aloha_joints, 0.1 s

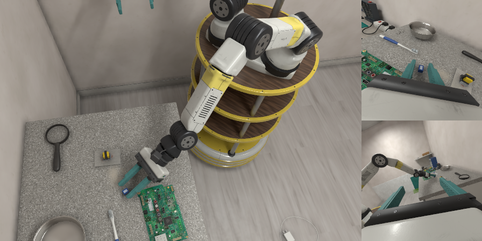R joints 95 24 20 117 55 95 38, 358 -418 241, 72 69 -7, 68 -72 -13, 110. L joints -24 61 -19 81 154 20 28, 888 -61 31, 81 -29 -52, -34 -94 0, 39. Camera 1054 195 953, -45 -24 -86, -55 83 6
[-0.412, 1.067, -0.327, 1.414, 2.681, 0.353, 0.496, 0.35, 1.656, 0.415, 0.348, 2.048, 0.969, 1.661, 0.671, 1.00]

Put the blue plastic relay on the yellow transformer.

[-0.411, 1.087, -0.329, 1.398, 2.688, 0.355, 0.497, 0.35, 1.657, 0.415, 0.348, 2.048, 0.968, 1.662, 0.671, 1.00]
